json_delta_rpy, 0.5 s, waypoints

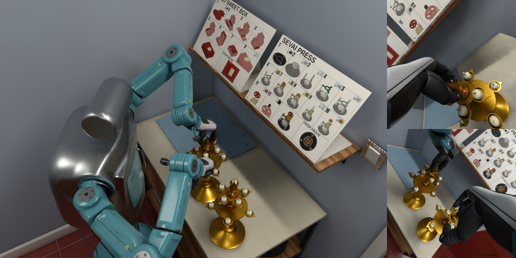R 408 -108 409, 0 0 -100, 62 78 0, 30, tips 15 15 107, 16 78 107, 6 43 74. L 424 133 348, 0 0 -100, -78 -62 0, 25, tips 16 -25 125, 24 -65 126, 7 -65 126. Base. Camera 415 -789 1347, -4 71 -71, 100 5 -1

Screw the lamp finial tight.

{"right": {"position": {"x": 0.5, "y": -0.1, "z": 0.9}, "thumb": {"thumb_x": 0.1, "thumb_y": 0.0, "thumb_z": 0.0}, "index": {"index_x": 0.1, "index_y": 0.2, "index_z": 0.0}, "middle": {"middle_x": 0.0, "middle_y": 0.2, "middle_z": 0.1}}, "left": {"rotation": {"roll": -0.2, "pitch": 0.4, "yaw": -57.9}, "grip": 0.08, "thumb": {"thumb_x": 0.0, "thumb_y": -15.1, "thumb_z": -4.1}, "index": {"index_x": -1.2, "index_y": 6.7, "index_z": -2.5}, "middle": {"middle_x": -0.9, "middle_y": 6.5, "middle_z": -3.4}}, "base": {"forward": -0.3, "left": 0.5, "turn_left": 0.0}}
